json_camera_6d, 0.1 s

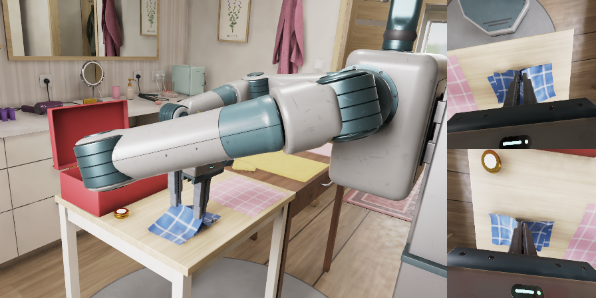R -143 158 1049, -2 96 27, 60 -20 78, 2. L -69 184 1002, -11 94 33, -60 20 -77, 8. Base. Camera 534, 7 -95 -30
{"right": {"position": [-0.143, 0.158, 1.049], "rotation": [-0.803, -0.179, 0.569, 0.596, -0.201, 0.778], "gripper": 0.002}, "left": {"position": [-0.069, 0.184, 1.002], "rotation": [0.793, 0.282, -0.540, -0.600, 0.203, -0.774], "gripper": 0.008}, "base": [0.000, 0.000, 0.000]}

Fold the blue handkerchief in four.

{"right": {"position": [-0.145, 0.148, 1.048], "rotation": [-0.803, -0.179, 0.569, 0.596, -0.201, 0.778], "gripper": 0.000}, "left": {"position": [-0.069, 0.174, 1.001], "rotation": [0.793, 0.282, -0.540, -0.599, 0.204, -0.774], "gripper": 0.004}, "base": [0.000, 0.000, 0.000]}
